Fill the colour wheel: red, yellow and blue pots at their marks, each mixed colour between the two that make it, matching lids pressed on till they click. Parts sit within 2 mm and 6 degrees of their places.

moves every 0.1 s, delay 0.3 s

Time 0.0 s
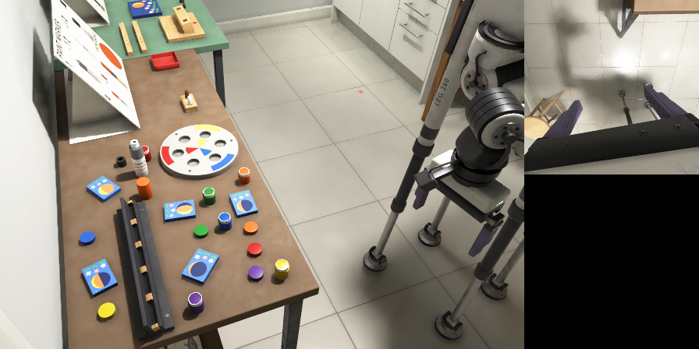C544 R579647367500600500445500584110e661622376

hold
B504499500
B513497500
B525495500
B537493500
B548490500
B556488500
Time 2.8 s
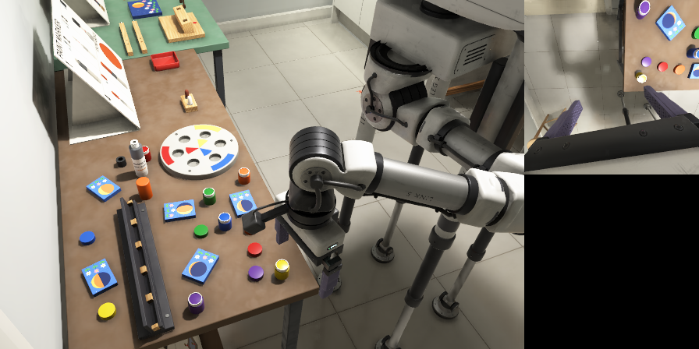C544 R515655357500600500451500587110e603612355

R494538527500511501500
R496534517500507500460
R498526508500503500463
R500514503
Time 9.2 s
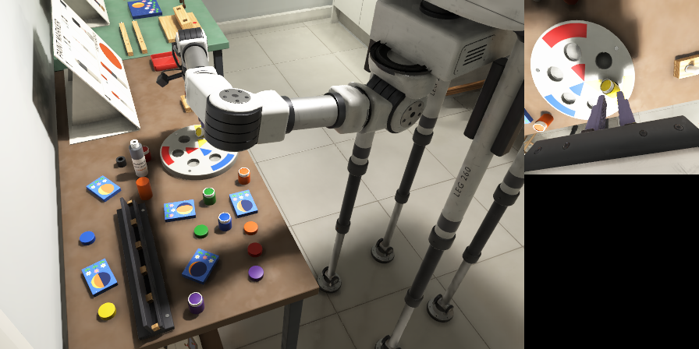C544 R460679483509600504462499592038e487613397

R496501497507489488500
R496501497507489489500
R495501496508489489500
R495501496508489489500
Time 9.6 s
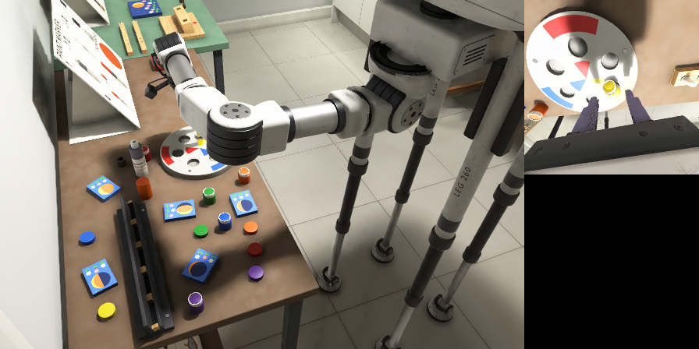C544 R458679481525595516447499585048e487619394

R494501495508489490500
R494501495507491492500
R496501497504495495500
hold
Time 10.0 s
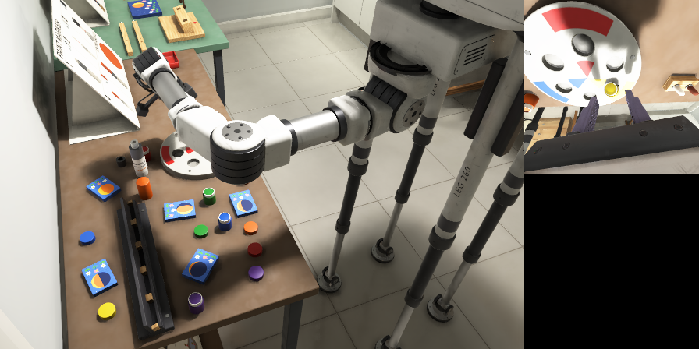C544 R456679480535589530435500576048e489627390

hold
hold
hold
hold
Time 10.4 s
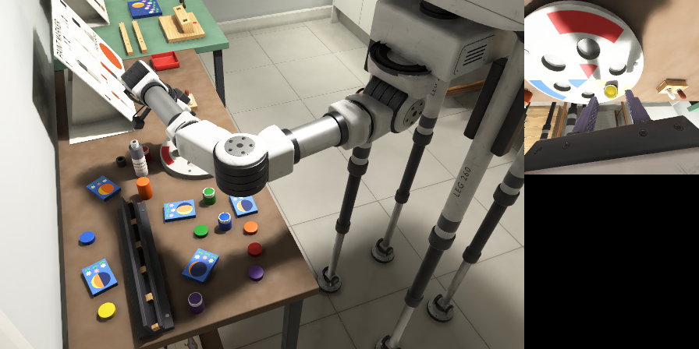C544 R454679479538585537430500572048e490629389

R503506502
R505512505500502500500
R507515506
R507515506
R506511505501501500500
R503508504
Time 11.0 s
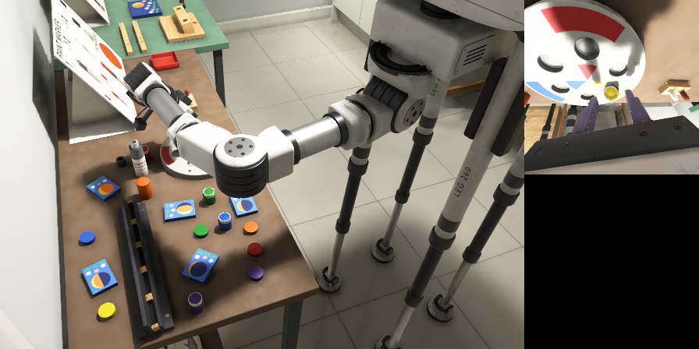C544 R456684480539585536432500573048e490631389

hold
hold
R500500500500500500472
hold
